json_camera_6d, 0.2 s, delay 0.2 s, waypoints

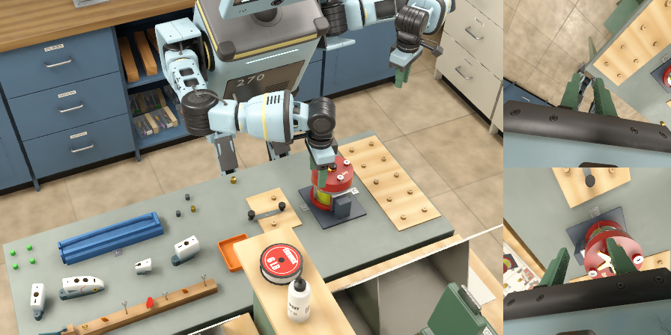R 178 18 1762, 2 71 71, -23 -69 69, 60. L 444 -257 1937, 2 70 71, -63 56 -53, 23. Base. Camera 1424, -2 -70 -71
{"right": {"position": [0.178, 0.018, 1.762], "rotation": [-0.973, 0.178, -0.146, -0.229, -0.686, 0.691], "gripper": 0.060}, "left": {"position": [0.444, -0.257, 1.937], "rotation": [0.774, 0.440, -0.456, -0.633, 0.560, -0.534], "gripper": 0.023}, "base": [0.000, 0.000, 0.000]}

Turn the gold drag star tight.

{"right": {"position": [0.204, -0.007, 1.787], "rotation": [-0.870, 0.361, -0.335, -0.492, -0.610, 0.621], "gripper": 0.060}, "left": {"position": [0.444, -0.257, 1.937], "rotation": [0.776, 0.438, -0.454, -0.631, 0.563, -0.534], "gripper": 0.023}, "base": [0.000, 0.001, 0.000]}
